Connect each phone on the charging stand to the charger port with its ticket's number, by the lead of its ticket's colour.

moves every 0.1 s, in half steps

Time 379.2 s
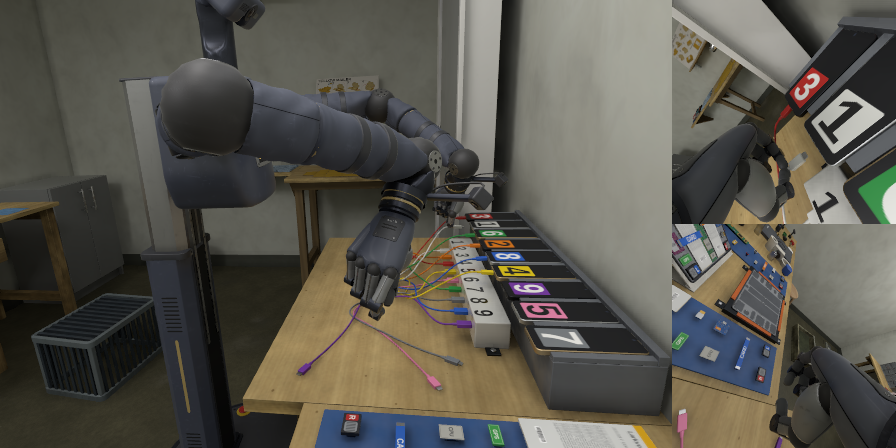C517 R513573383483598508457500410009t518530606i518564607m506543574r490540566l478539560e469502361 L576590535481598503484500401000t517462608i519449609m507455562r490457556l478458551e532506561

Lt503480486i505519485m500499498r500499498l500499499
Lt502485490i503515489
L499502497m499500500r500500499
L501510482501504498500r500500501l501501501
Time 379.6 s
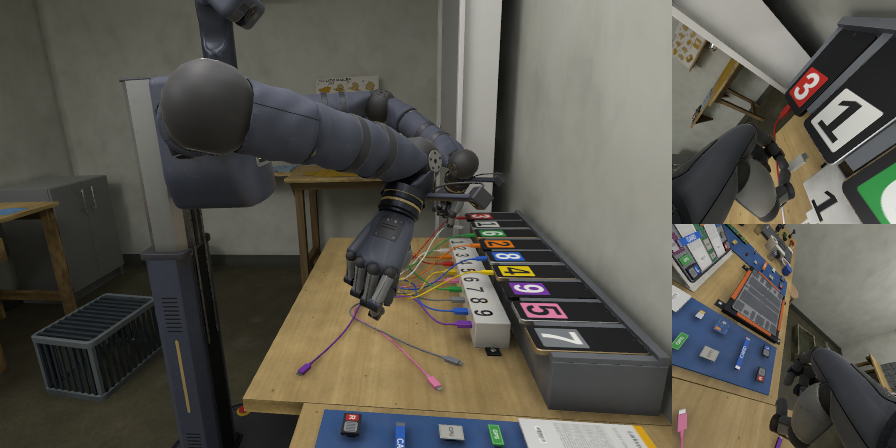C517 R513573383483598508457500410009t518530606i518564607m506543574r490540566l478539560e469502361 L576591535481598503484500401000t518462608i519449609m506454561r490456554l478457550e532506561

L503520467501506498500
L501526471
L500524481
L500516493e499522497
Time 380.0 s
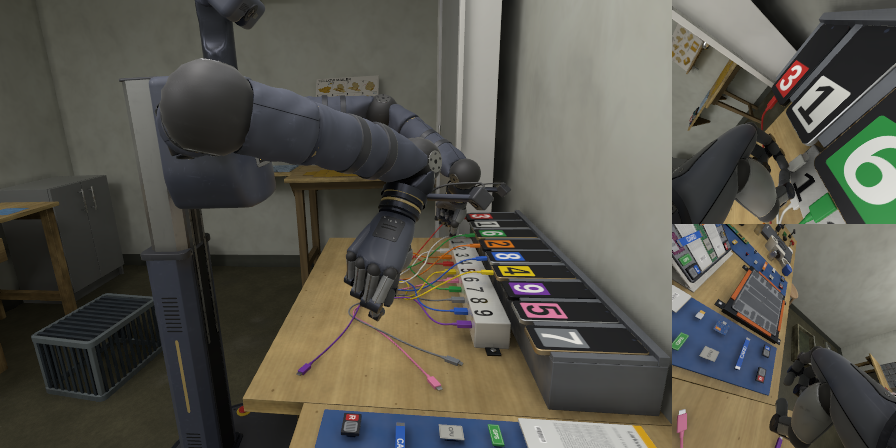C517 R513573383483598508457500410009t518530606i518564607m506543574r490540566l478539560e469502361 L576596529482598504482500402000t518462608i519449609m506454561r490456556l478458550e533510555

L498510499e500522504
L499506502
Lt502484490m501500501r500501500
hold
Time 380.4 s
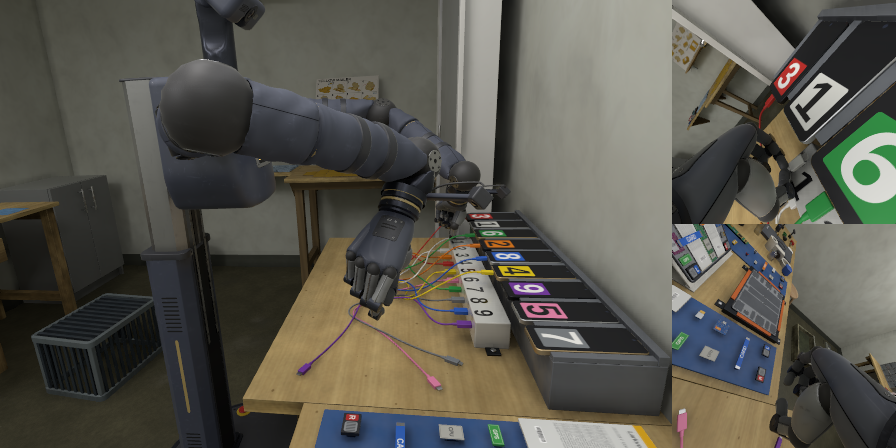C517 R513573384483598508457500410009t518530606i518564607m506543574r490540566l478539560e469502361 L576597529482598504482500402000t517462608i519449609m506454562r490457556l478458551e533512556

hold
L500502500
L500504500
L500504500
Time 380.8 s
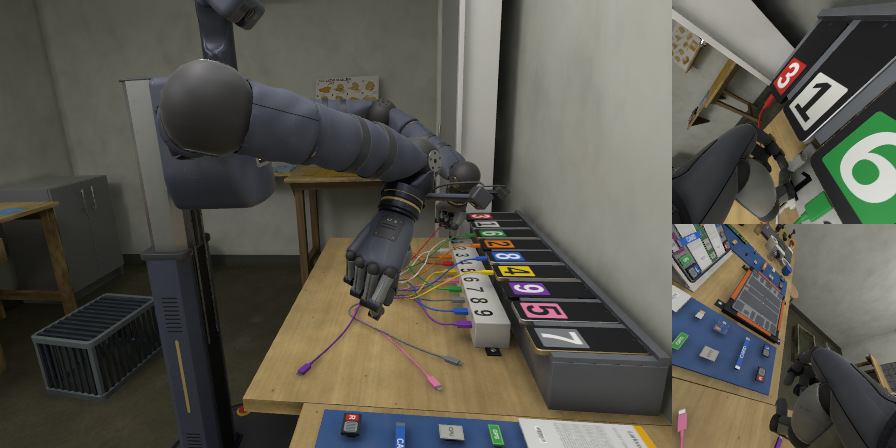C517 R513573383483598508457500410009t518530606i518564607m506543574r490540566l478539560e469502361 L576597529482598504482500402000t517462608i519449609m507454562r490457556l478458551e532513556

hold
Lt503481488i504517487
Lt503479486i504519484
L501500503t504476482i505522480
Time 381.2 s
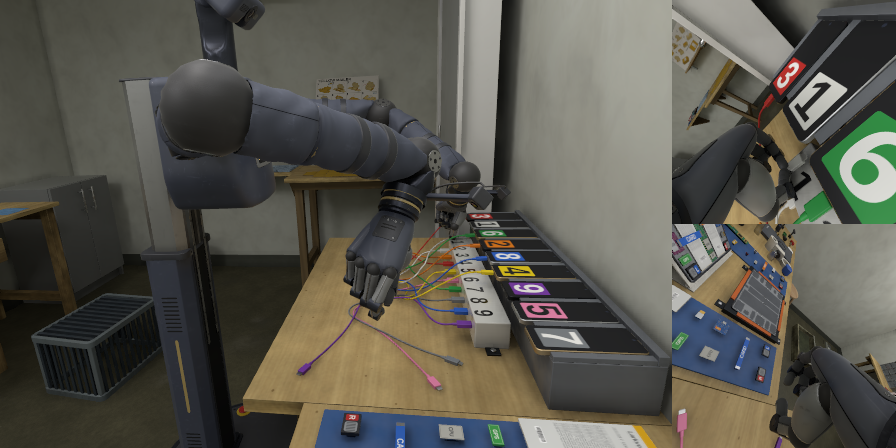C517 R513573383483598508457500410009t518530606i518564607m506543574r490540566l478539560e469502361 L576597529482598504482500402000t517462607i519449609m507454562r490457556l478458551e532513556

L499488506t503478485i505520483
L498476515
L500470528499498502500t503483489i504516487m500500499r500499499
L502472536499494502500t502485490i503515489
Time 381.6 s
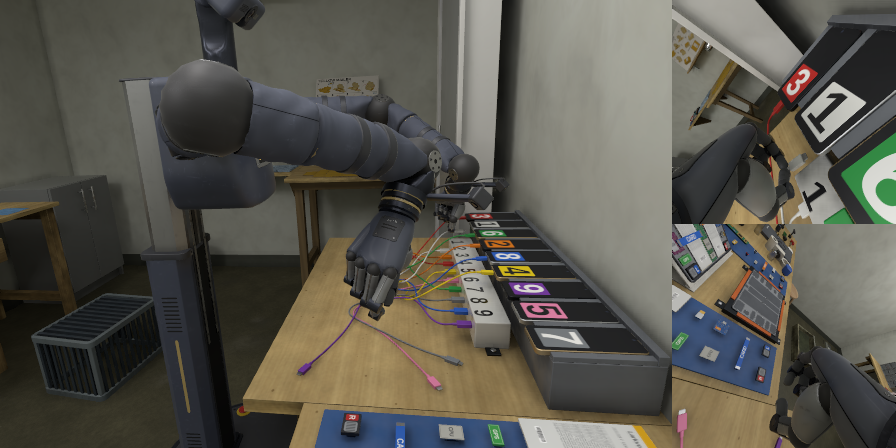C517 R513573383483598508457500410009t518530606i518564607m506543574r490540566l478539560e469502361 L576593532481598503482500402000t517462608i519449609m507454562r490457556l478458551e532510559

L502484524
Lm500500501
hold
hold
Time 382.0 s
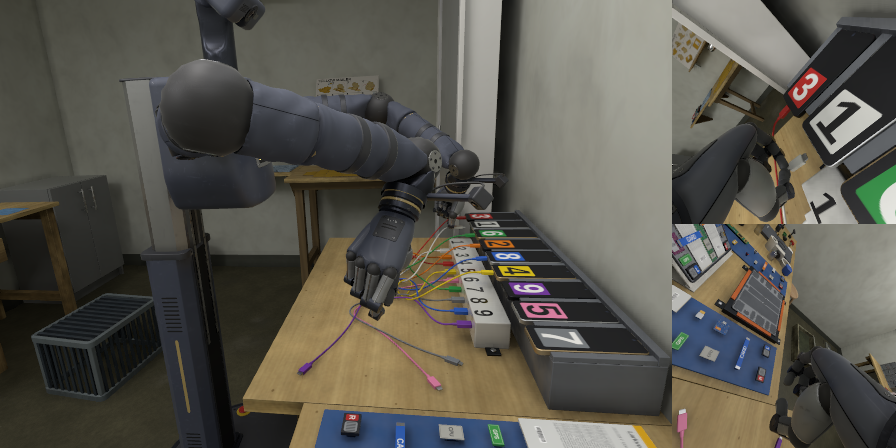C517 R513573383483598508457500410009t518530606i518564607m506543574r490540566l478539560e469502361 L576591535481598503484500401000t517462608i519449609m507454562r490456555l478458550e532508562

L504496500501498505500
L511494502504494509500
L516494500504496509500
L520496498501498505500
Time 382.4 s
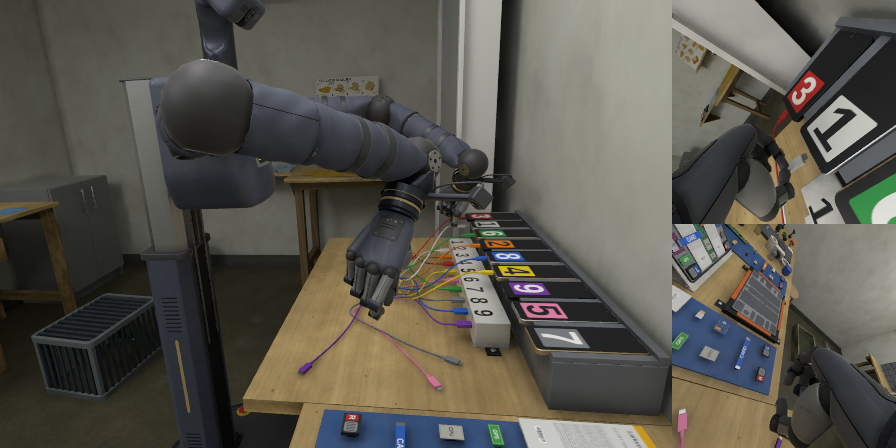C517 R513573383483598508457500410009t518530606i518564607m506543574r490540566l478539560e469502361 L579590535475597504487501401000t517462608i519449609m507454562r490456555l478458550e532510558

L516498496
L513500498
L510500499
L513498498t503482488i504517486r499500501
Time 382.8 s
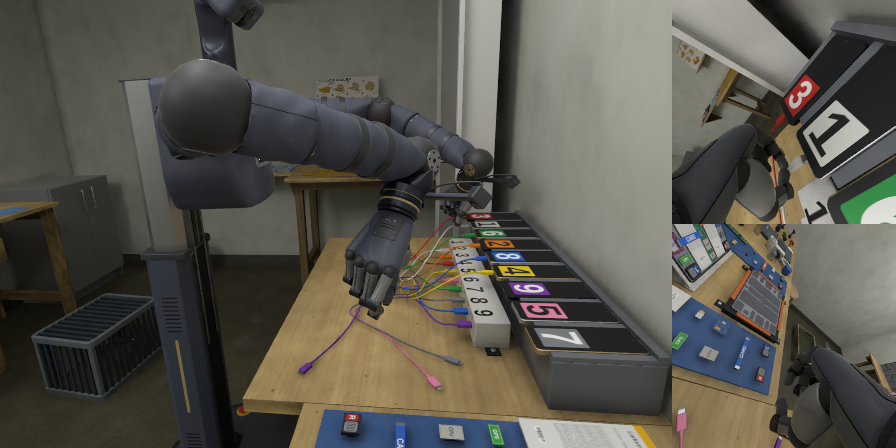C517 R513572384483598508457500410009t518530606i518564607m506543574r490540566l478539560e469502361 L580590535474597504487501401000t517462607i519449609m507454562r490456555l478458550e533511555

L513498498t504480486i505519484
Lt504477483i505521481
Lt505475481i506523479
Lt506473479i507525476
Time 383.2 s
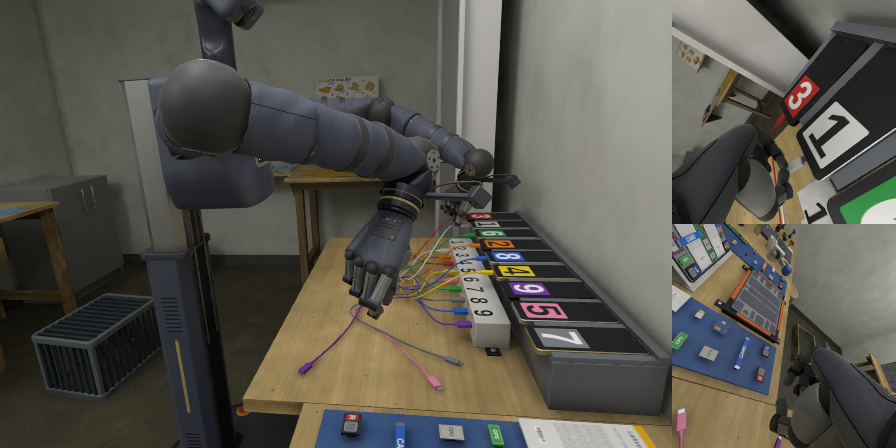C517 R513572384483598508457500410009t518530606i518564607m506543574r490540566l478539560e469502361 L580590535474597504487501401000t516461607i519449609m507454562r489456556l478458551e533511555

L508498498t506472477i507526474
L501498498
L493500500500498500500
L491500499502492501500
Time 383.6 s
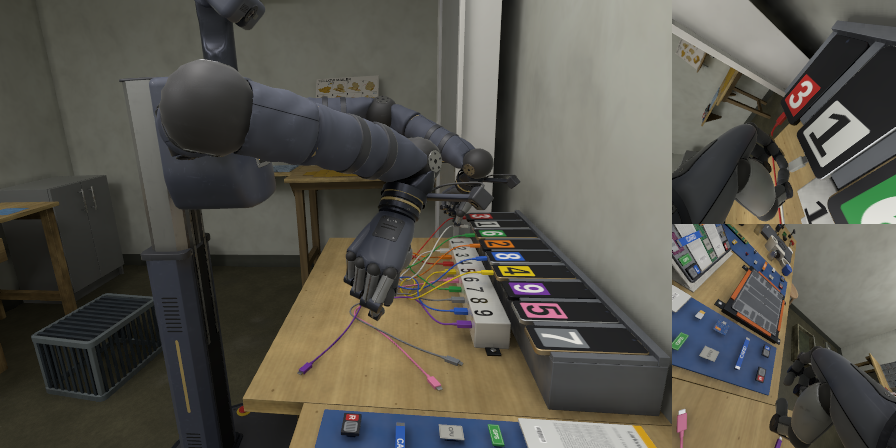C517 R513573383483598508457500410009t518530606i518564607m506543574r490540566l478539560e469502361 L580590535474597504488501401000t516461608i519448610m507454562r489456556l478458551e533511556

L493498500502488501500
L496498500
L497498501499498502500
L500500500
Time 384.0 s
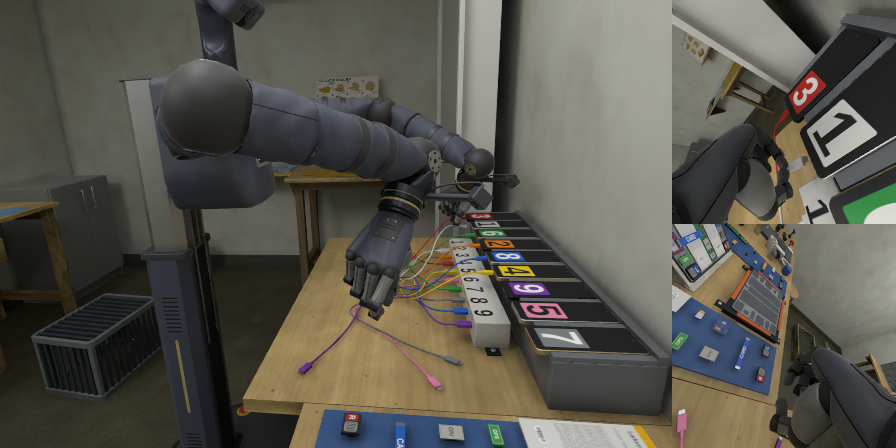C517 R513573383483598508457500410009t518530606i518564607m506543574r490540566l478539560e469502361 L579590535474596503493501400000t516461608i519448610m507454562r489456556l478458551e533511555

hold
hold
L500500500500494500500
L501500498502488501500
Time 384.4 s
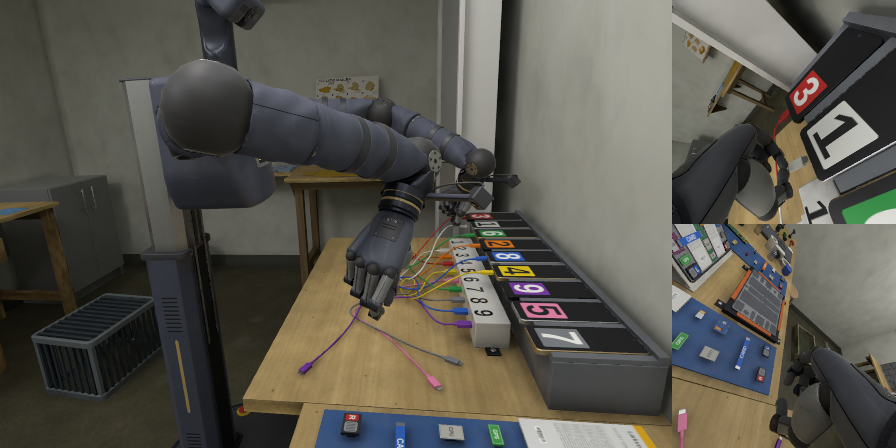C517 R513573383483598508457500410009t518530606i518564607m506543574r490540566l478539560e469502361 L579590535473596502496501400000t516461608i519448610m507454562r489456556l478458551e533512555

L503500499502488501500
L504500500
L505500499
L507500500
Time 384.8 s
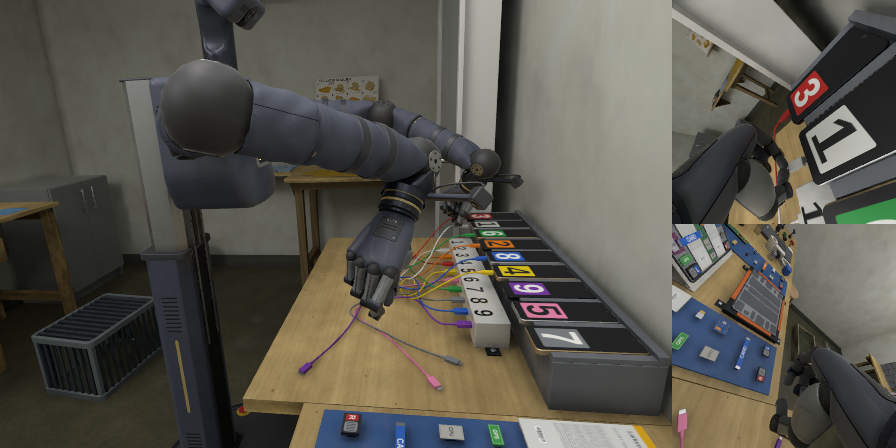C517 R513573383483598508457500410009t518530606i518564607m506543574r490540566l478539560e469502361 L580590535473596502500502400000t516461608i519448610m507454562r489456556l478458551e533513552

L509498501
L512498500
L513500498
hold
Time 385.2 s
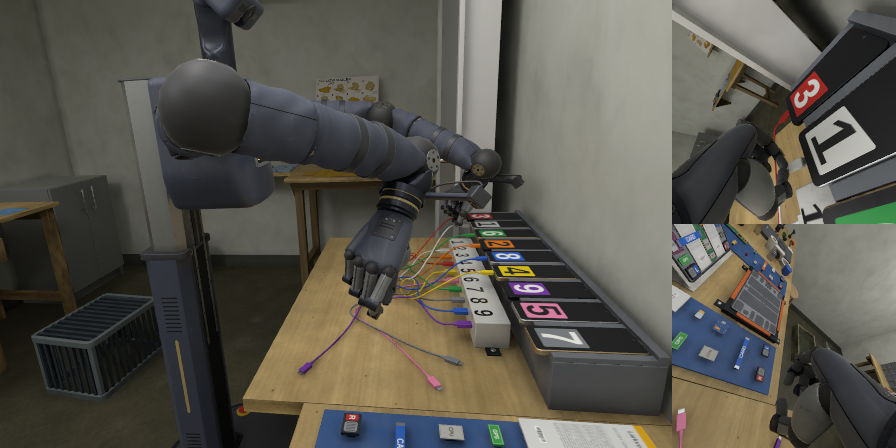C517 R513572384483598508457500410009t518530606i518564607m506543574r490540566l478539560e469502361 L580590535472596502500502400000t515460608i519448610m507454562r489456556l478458551e533514551

hold
hold
hold
L504498498
